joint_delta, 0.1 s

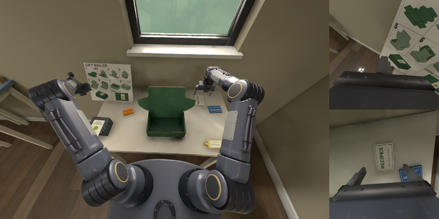R joints 4 62 1 50 -24 61 7, 682 -253 104, 14 0 -99, -3 -100 0, 108. L joints 29 48 -18 59 13 23 -23, 623 630 141, 55 30 -78, 46 -89 -1, 0. Torso joints 525. Base. Head 3 54. Camera 47 6 749, 58 4 -81, 6 -100 0

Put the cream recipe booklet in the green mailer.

R500499500501500499500500 L543594512332515523514501 B500500500 E500500
